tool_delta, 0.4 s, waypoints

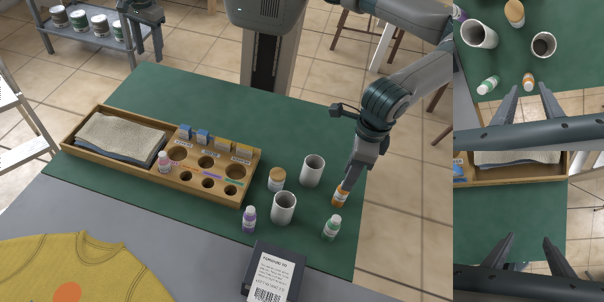R -236 651 975, 0 100 0, -84 0 54, 66. L 321 704 523, 0 100 0, 34 0 94, 45. Camera 1579, 1 76 65, 100 -2 0

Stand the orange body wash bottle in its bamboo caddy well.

L500499566500500500500
